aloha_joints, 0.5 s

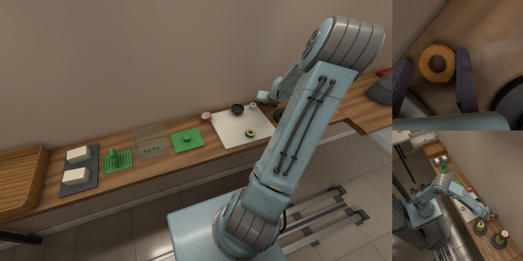R joints 51 34 10 112 10 -1 161, 495 -384 16, 48 -33 -82, -57 -82 0, 51. Torso joints 471. Base. Camera 12 160 573, 60 -20 -78, -32 -95 0
[0.882, 0.592, 0.174, 1.959, 0.173, -0.013, 2.815, 0.71, 0.471, 0.000, 0.000, 0.000]

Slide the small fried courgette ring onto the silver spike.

[0.884, 0.592, 0.175, 1.957, 0.172, -0.009, 2.813, 0.51, 0.471, 0.000, 0.000, 0.000]
